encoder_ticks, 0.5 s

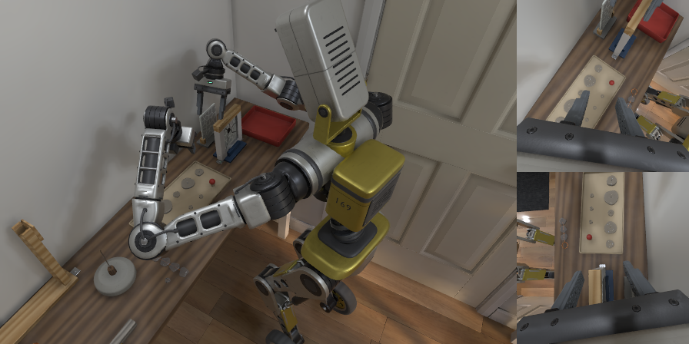R joints 74 -5 -33 60 65 -115 117, 500 40 217, -18 39 -90, 90 43 1, 67. L joints 60 60 -30 120 -85 99 -2, 403 222 242, 25 -38 -89, -83 -56 1, 45. Torso joints 389. Base. Camera -317 637 995, 48 -48 -73, -71 -70 -1
2887,1992,1668,2733,2792,735,3381,67,2726,2728,1711,3410,1079,3176,2021,45,389,0,0,2048

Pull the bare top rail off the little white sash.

2888,1990,1666,2731,2791,736,3382,67,2725,2730,1712,3411,1079,3174,2021,45,389,0,0,1936
